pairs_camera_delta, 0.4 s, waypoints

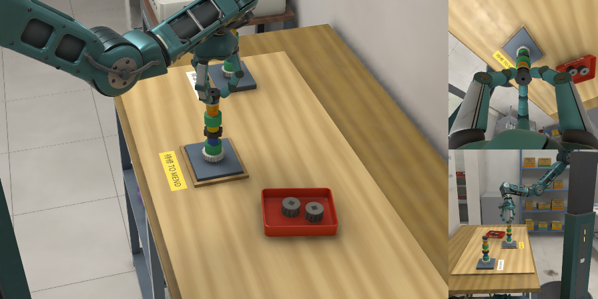R -23 -116 1386, 0 79 61, 59 50 -64, 25, tips 0 -20 152, 18 11 152, -18 11 152. Base. Camera 962, 0 -79 -62

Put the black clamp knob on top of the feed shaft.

position x=+0 y=+0 z=+0 rotation rx=+0.0 ry=+26.3 rz=+20.2 grip=-15 thumb thumb_x=+0 thumb_y=+11 thumb_z=-5 index index_x=-11 index_y=-8 index_z=-6 middle middle_x=+13 middle_y=-8 middle_z=-7 | base forward=+0 left=+0 turn_left=+0.0
